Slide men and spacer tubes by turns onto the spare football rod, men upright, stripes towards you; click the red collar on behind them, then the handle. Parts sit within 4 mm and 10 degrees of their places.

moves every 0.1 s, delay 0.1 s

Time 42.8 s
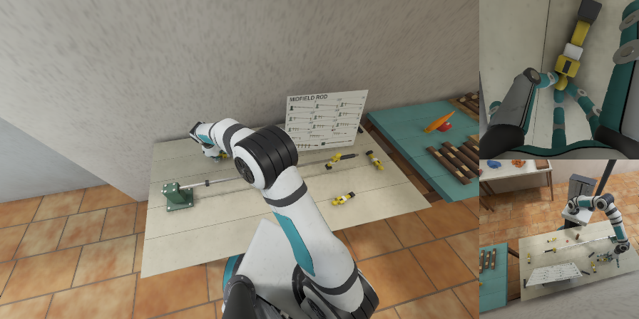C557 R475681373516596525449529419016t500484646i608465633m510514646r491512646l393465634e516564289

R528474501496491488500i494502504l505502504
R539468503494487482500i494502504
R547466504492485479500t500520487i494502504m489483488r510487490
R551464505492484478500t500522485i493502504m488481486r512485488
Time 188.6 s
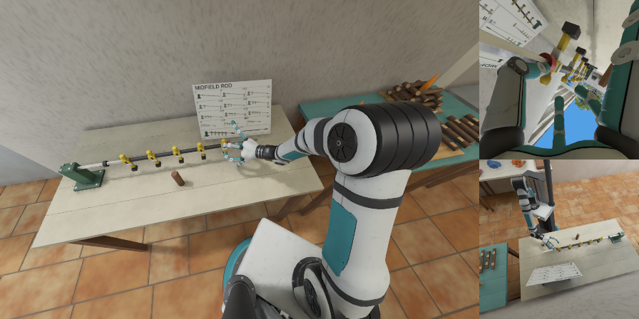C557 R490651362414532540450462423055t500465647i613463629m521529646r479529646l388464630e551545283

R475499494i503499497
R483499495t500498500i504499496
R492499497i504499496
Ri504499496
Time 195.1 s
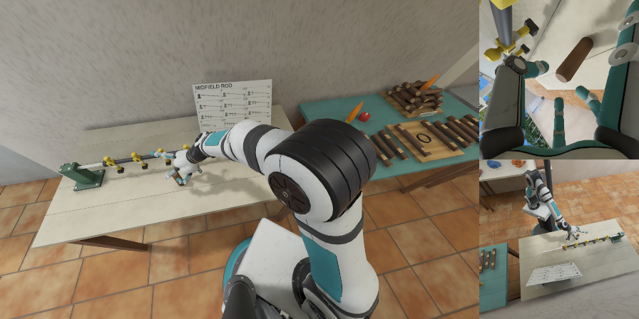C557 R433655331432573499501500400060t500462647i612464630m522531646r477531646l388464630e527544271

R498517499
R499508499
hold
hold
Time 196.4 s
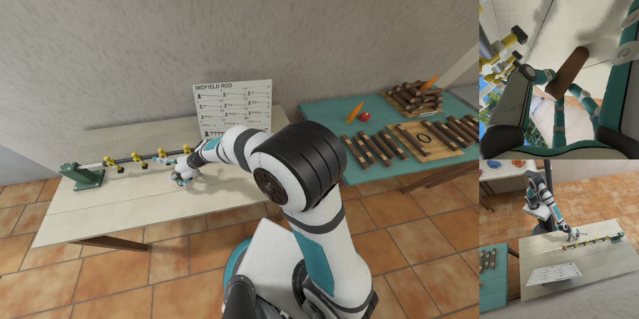C557 R432663331432573499501500400031t500478647i613463630m514519647r486520647l389464631e523547275

Rt500521486i495502504m489484489r512483488l503501503
Rt500527482i492502507m486480486r514480485l506502505
R503493499t500525483i494502505r513481486l508503506
R505483498t500525484i494502505r512480487l507502505
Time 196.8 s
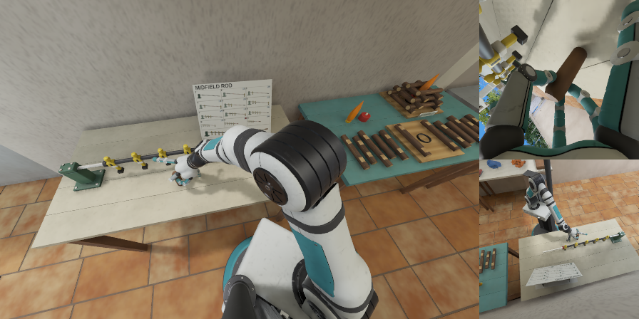C557 R432663331432573499501500400027t500480645i607465634m513518645r488518645l393465634e523547274

R516474500i494502505l506502505
R533473505l506502504
R548476511498502501500i498501501l506502504
R556482515495506501500
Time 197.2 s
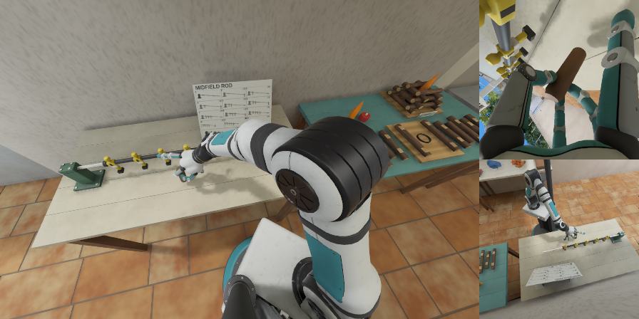C557 R442653333432573500500500400027t500480645i601467639m513518645r488518645l401468640e530542271

R558488517490512502500i499500501m487480486l504501502
R559492518485519503500i496501502l504501502
R559495519482524504500
R559496520481526504500i497501502r511480487l504501502
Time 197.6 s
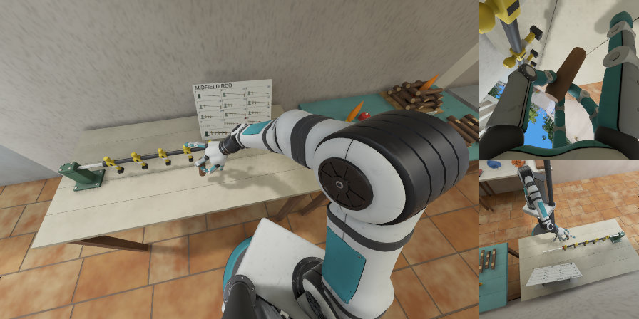C557 R466648340429570503479483404027t500480645i598468641m513518645r488518645l406469643e541538268

R559498521480526505500i497501502l504501502
R559500522480524506500
R559501523480523506500
R559501523480523506500l502501501
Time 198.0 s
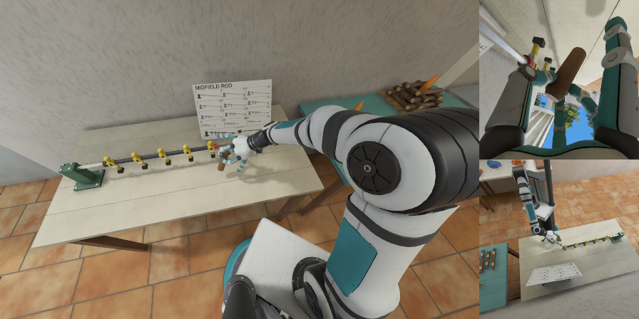C557 R491648350426566510450455426027t500480645i594469643m513518645r488518645l409470645e551537270

R559502523480523507500
R558503524480523507500
R557504525480522508500
R556504525479522509500
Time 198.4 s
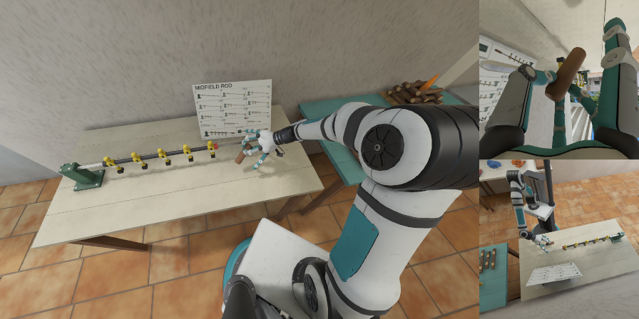C557 R516649361423562516437432463027t500480645i594469644m513518645r488518645l411471645e560539276

R555505524478523509500
R552506523478523510500r510479487
R547506522478522511500
R542506522478521511500
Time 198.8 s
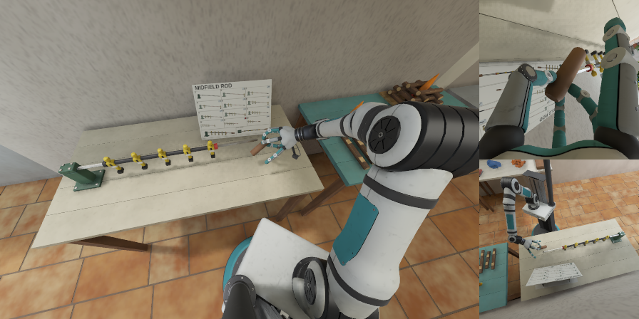C557 R538652371421557522444418509027t500480645i594469644m513518645r488518645l411471645e570545284

R537506520478521511500
R531506517478521512500
R524505514478520512500
R516505513480518512500m488479486
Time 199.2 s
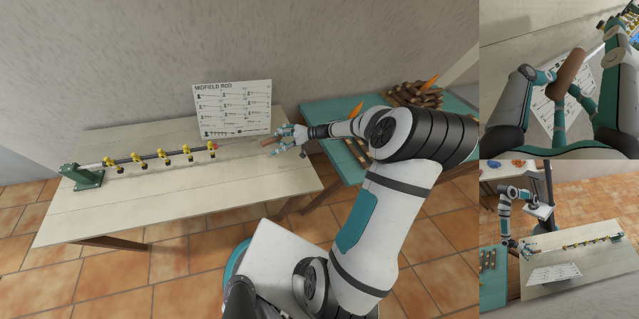C557 R553655380419551529467420551026t500480645i594469644m512518645r488518645l411471645e578553290

R505504509485513509500
R492502504492507505500
R488500500497503502500
R493499498
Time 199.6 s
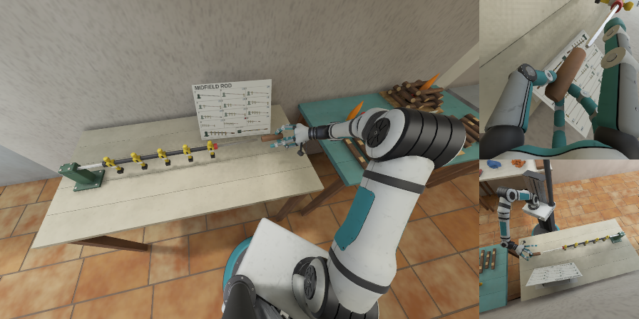C557 R554656384419548532485429568026t500480645i594469644m513518645r488518645l411471645e580556293

R499499498
hold
hold
R496500499499498503500
R492500498498495506500
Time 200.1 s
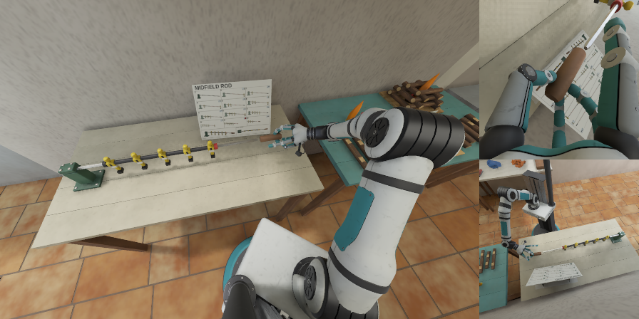C557 R552656384419548533486429569026t500480645i594469644m513518645r488518645l411471645e580556293

R490500497498495506500
R490500497499497504500
R487499496m489479486r509479488
R485498495500499501500
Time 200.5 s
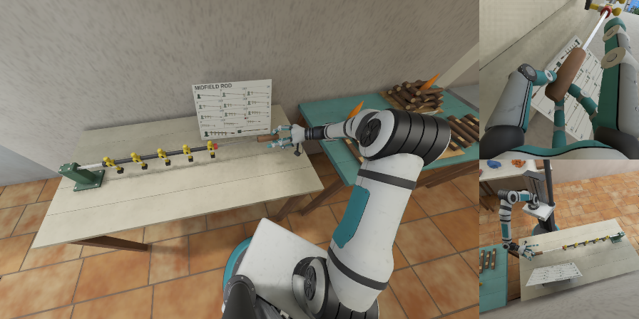C557 R548657383414543527487430570026t500480645i594469644m513518645r488518645l411471645e580559296

R481498495
R480499495
R487499496
R496499497
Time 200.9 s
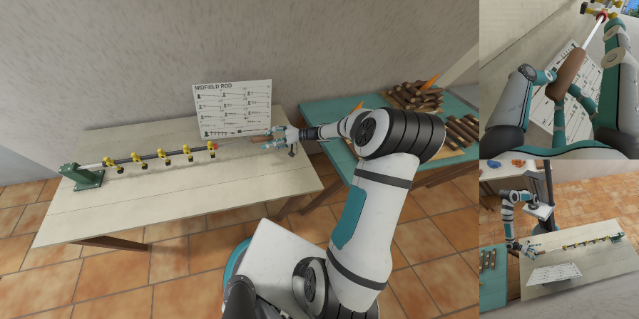C557 R541657382413542526487430570026t500480645i594469644m513518645r487518645l411471645e576558296

hold
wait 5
R500498498
Rm490478486
hold
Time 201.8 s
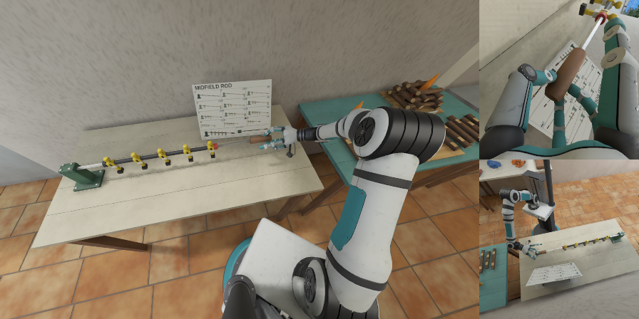C557 R539657381413542526487430570026t500480645i594469644m513518645r487518645l411471645e576557295

R500499499
R498499499
R495499498
R493499497
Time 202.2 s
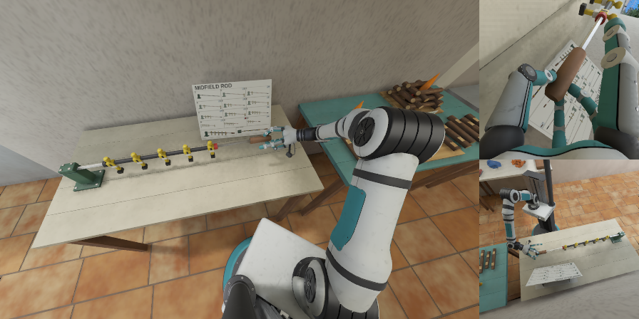C557 R539657381413542526487430570026t500479645i594469644m513518645r487518645l411471645e575557296

R492498496
R492498497
R491499497
R489500496
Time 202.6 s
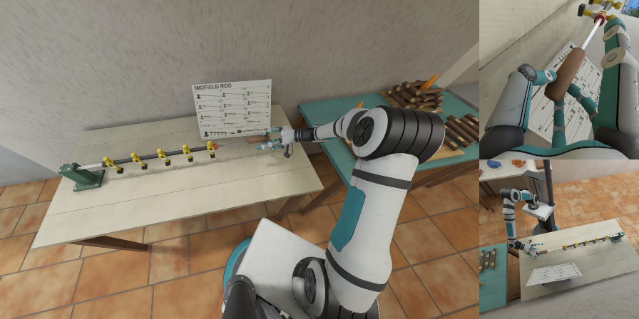C557 R536656381413542526487430570026t500479645i594469644m512517645r487517645l411471645e574556295

R486500495
R486500495m487481487r515481486
R487500496
hold
